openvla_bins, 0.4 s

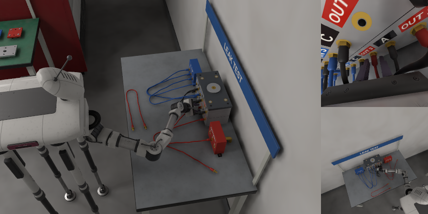R 257 5 2055, 68 0 73, 13 98 -13, 28. Base. Camera 1621, -2 -64 -76

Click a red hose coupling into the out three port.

122 128 111 128 128 128 67 128 128 128
